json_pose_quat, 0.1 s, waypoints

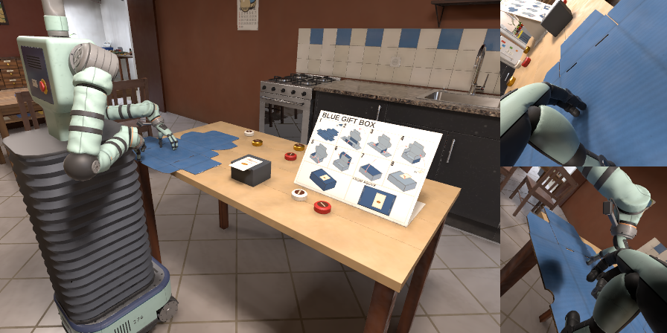R 220 -32 41, 24 22 -95, 69 64 33, 28, tips 13 11 91, 13 68 91, 5 36 62. L 394 36 14, 1 -2 -100, -27 96 -2, 71, tips 13 3 104, 18 -80 105, 3 -81 105. Base. Camera -392 -1217 545, 68 61 -41, 67 -74 1
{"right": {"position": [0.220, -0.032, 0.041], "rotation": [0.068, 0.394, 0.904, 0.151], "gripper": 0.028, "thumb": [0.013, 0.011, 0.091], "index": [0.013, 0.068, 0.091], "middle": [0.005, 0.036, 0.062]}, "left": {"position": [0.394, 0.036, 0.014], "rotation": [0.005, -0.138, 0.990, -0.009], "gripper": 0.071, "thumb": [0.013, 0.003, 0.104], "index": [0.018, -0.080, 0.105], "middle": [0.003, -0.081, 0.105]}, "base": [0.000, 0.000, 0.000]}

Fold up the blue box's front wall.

{"right": {"position": [0.221, -0.032, 0.041], "rotation": [0.067, 0.390, 0.905, 0.153], "middle": [0.005, 0.036, 0.063]}, "left": {"position": [0.394, 0.037, 0.005], "rotation": [0.001, -0.137, 0.991, -0.008], "gripper": 0.056, "thumb": [0.013, -0.002, 0.105], "index": [0.018, -0.081, 0.105], "middle": [0.004, -0.081, 0.105]}}
